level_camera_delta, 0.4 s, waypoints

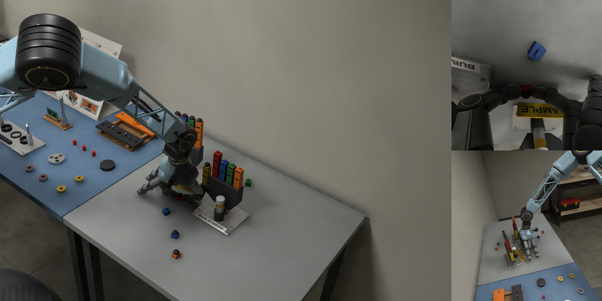R -71 1013 1146, 2 98 18, -94 -4 35, 15, tips 0 -21 157, 30 120 161, 0 16 159, -30 120 161. Base. Camera 1022, 4 58 81, 100 -7 0

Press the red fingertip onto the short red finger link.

R513432467501507500486t500514493i500487508m500477486r500488508 B500500500
